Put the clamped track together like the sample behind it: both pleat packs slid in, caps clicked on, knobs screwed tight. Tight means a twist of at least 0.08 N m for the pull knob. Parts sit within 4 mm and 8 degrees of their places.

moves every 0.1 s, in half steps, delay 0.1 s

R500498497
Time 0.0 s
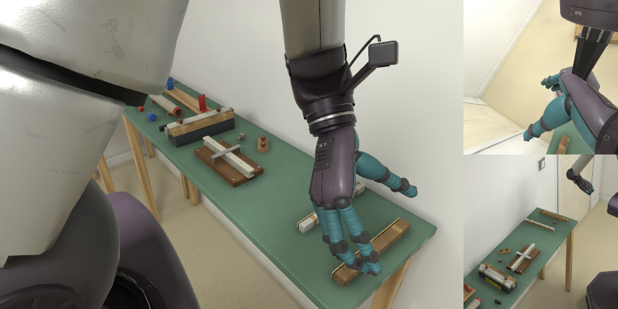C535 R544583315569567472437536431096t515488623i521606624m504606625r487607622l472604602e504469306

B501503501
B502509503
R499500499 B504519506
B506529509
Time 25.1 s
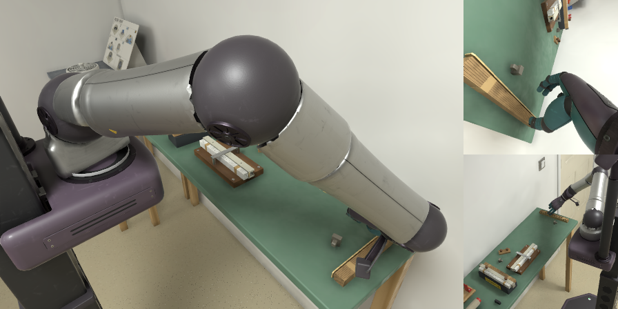C535 R573641365552577536444500583054t515512625i524582625m506582625r490541566l478539559e499540314

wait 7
R496498501
hold
hold
R499500501t500503500i500499500m500499500
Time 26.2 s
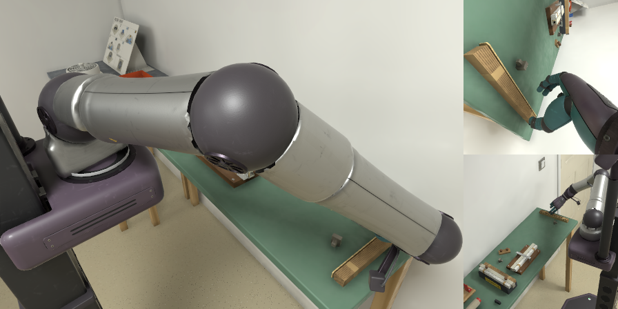C535 R574641364552577537442500582054t515512625i524582625m506582625r490541566l478539559e499542313

R501516501t500505500i500495500m500495500
R504534504
R507548504t501500500i500499500m500498500e511548500
R507552504t501508499i499497500m500497499r500500499e509554497
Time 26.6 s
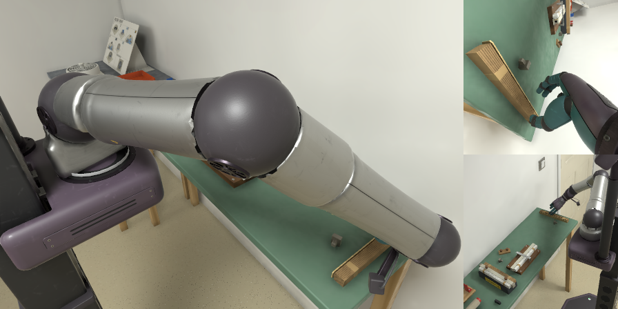C535 R575645365552577537442500581046t515516625i524578625m506578625r490541566l478539559e500546314

R506548506t501500500i500499500m500499500r500500501e506550497
R504542504t500507499i500495500m500496499r500500499l501500499e504544499
R501528504t499498500i500499500m500499500r500500501l501500500e504528502
hold
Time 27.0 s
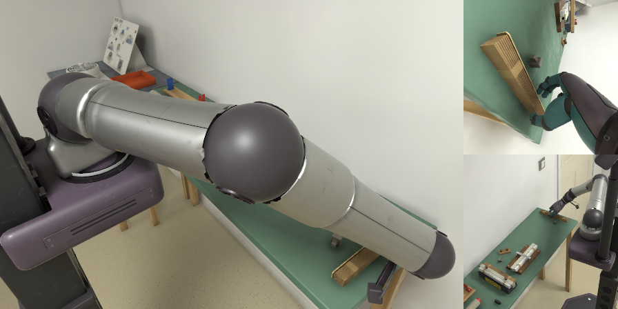C535 R576652365552577537442500582038t515521624i524575625m506575625r490540565l479539559e501553313

Rl500500501
Rt500498500
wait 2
Rt500510500i500490500m500490500
Rt501509499i500496499m500497499r500500499l500500499
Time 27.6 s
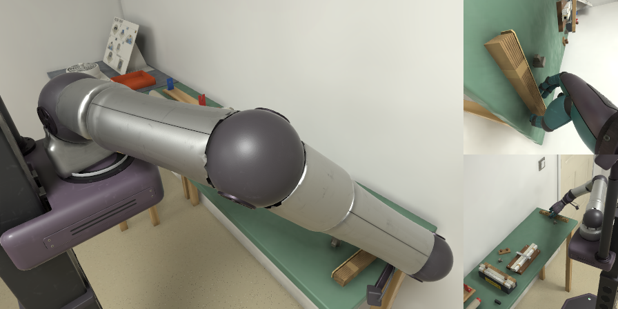C535 R576653365552577537442500582042t515518624i523575625m506575625r490540566l479539560e501554313

Rt502521495i499490498m500491497r500500497l500500497
Rt503532489i498484496m499486495l501500497
Rt503531488i498483495m499484495r500500497
Ri498482495r500500497l501501497
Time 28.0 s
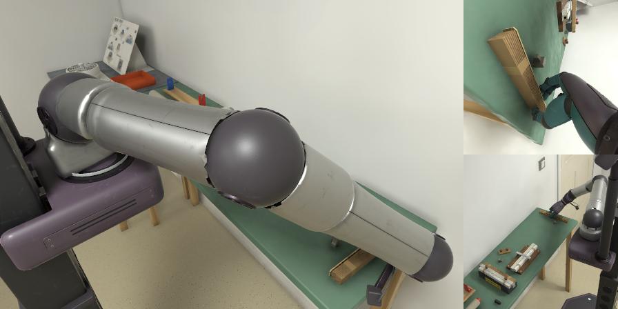C535 R576653365552577537442500582023t516530623i523568625m506568624r490540564l479539557e501554313

R497490500t503530488i499482495m500484494
R497474500r500500497l500500498e492494489
R497460500t502528489i499484495m500486495r500500497l500500498e483490480
R497454500t502524491i498487496m499488496l500500498e479490476
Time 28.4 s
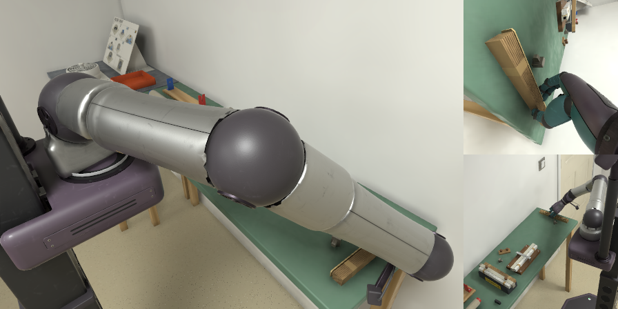C535 R576651365552577537442500582023t516529624i524567625m506567624r491540560l479540554e500553312

R497460500t501520493i498489497m499490497r500501497l500501498e482494478
Rt501517494i499491497m500491497
Rt501515496i499492498m500492498r499501498l500501499
R499494501t501514496m500493498r499501499l500501499
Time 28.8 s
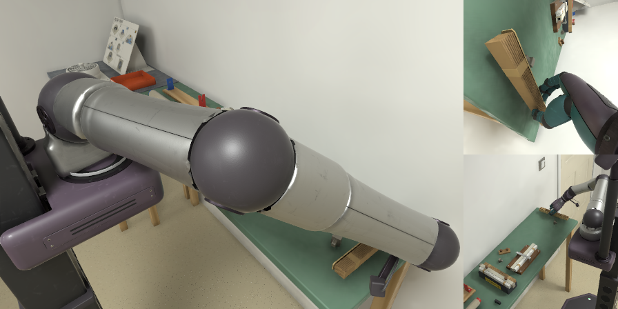C535 R576646365552577537442500582024t515528623i524567625m506568625r491541557l479541552e498552309

Rt501515496
Rt501516495r500502499l500501499
Rt501517495l501498502
Rm500492497
hold
Rl502498502
hold
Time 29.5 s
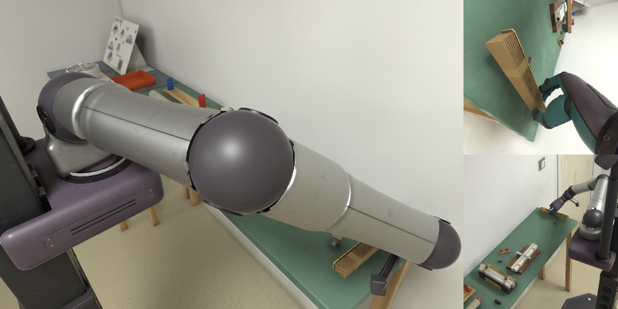C535 R576646365552577537442500582024t515528624i523567625m507567625r490543556l480538554e498552309

Rl501499501
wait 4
R491484505500514497500e479490478
R486470511503530494500e454484455
R476462521503552489500e422488428
R468464528505568485500e408506419
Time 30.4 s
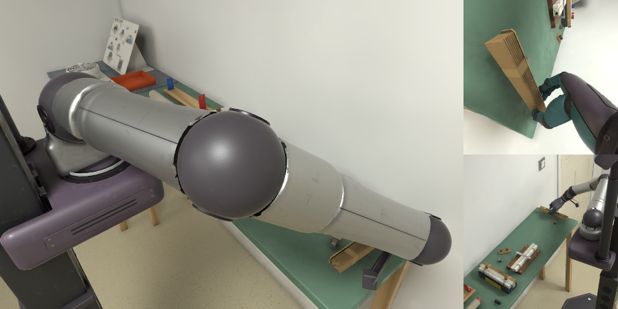C535 R575643367558575530453501588024t515528624i523567625m507567625r490543556l480538554e492550304

R465468533506580480500
R464472537505586479500
R465478539502590479500
R465486539500590480500e496528496
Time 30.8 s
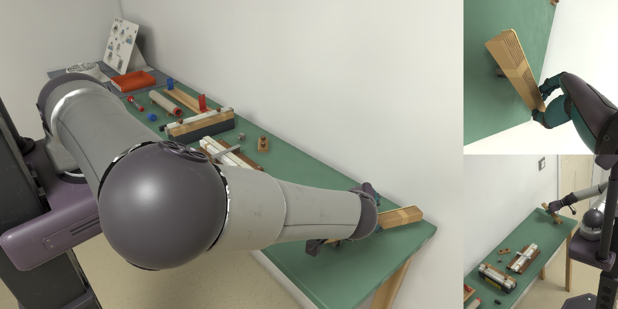C535 R571638371573568502497501600024t515528624i523567625m507567625r490543556l480538554e481552294

R465492539500590483500e531528518
R468494539499590484500e561538541
R470496538500592489500e584554561
R470500538502592496500e590572577
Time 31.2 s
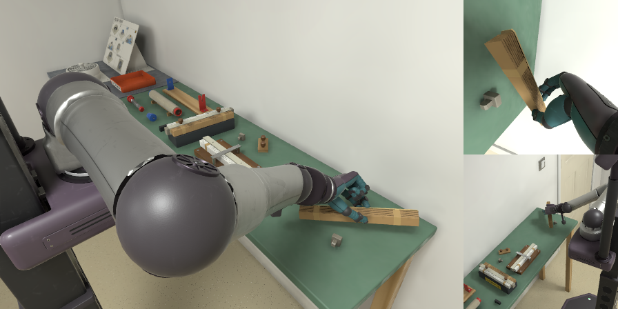C535 R566637376571562466544499590024t515528624i523567625m507567625r490543556l480538554e487558299

R471500536506592503500e592576590
R472498535511590509500e582582594
R471498533517590512500e572580595
R472498532521588513500e558580589
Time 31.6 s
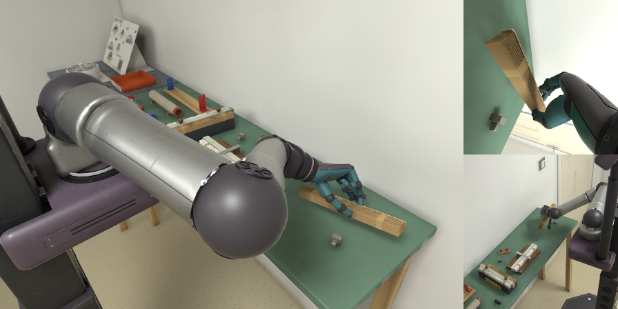C535 R562637380545567440582497557024t515528624i523567625m507567625r490543556l480538554e500570312

R473498529528586512500e544574580
R475498526534584512500e530574571
R477498525538584508500e520572564
R477498522538584505500e514564558
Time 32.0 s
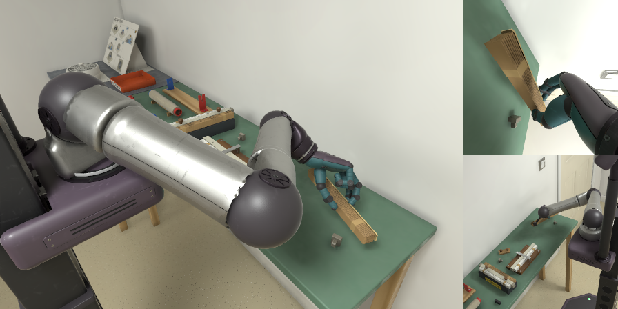C535 R557637384511579440599496514024t515528624i523567625m507567625r490543556l480538554e505582323

R475498524535584502500e521532557
R474498522531584498500e530498557
R474496522526586495500e537470559
R474496522519588493500e543442562
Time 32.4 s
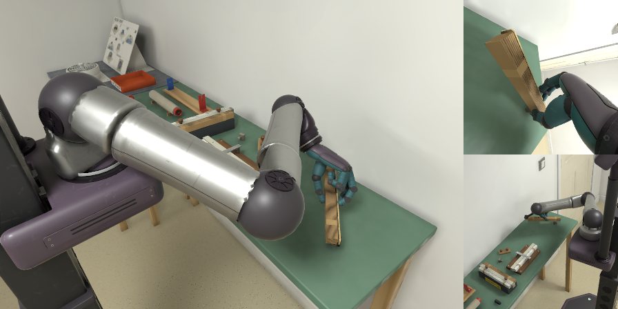C535 R552637388487589457594498467024t515528624i523567625m507567625r490543556l480538554e509584332

R474496525511590495500e547414572
R474496525507592496500e544402574
R474494525503592500500e538402580
R473496523500592503500e529416580
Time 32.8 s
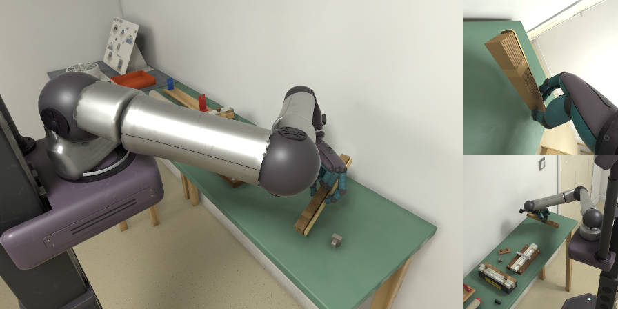C535 R547638393471592473567499426024t515528624i523567625m507567625r490543556l480538554e516571343

R474496522497592508500
R474496522496592510500e517446570
R474498522497590514500
R474498522498590516500
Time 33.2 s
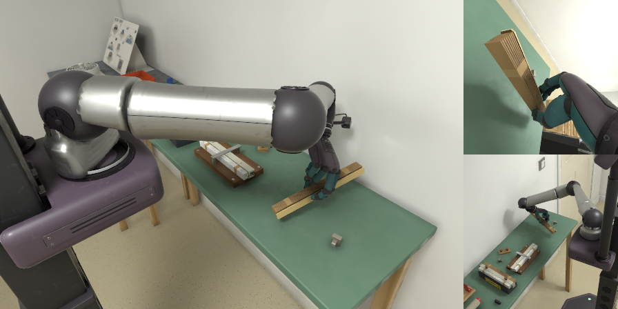C535 R543637397457590489523499403024t515528624i523567625m507567625r490543556l480538554e519562354

R473500521501590516500
R471502519502590517500
R470506518504590518500
R468510519507590519500
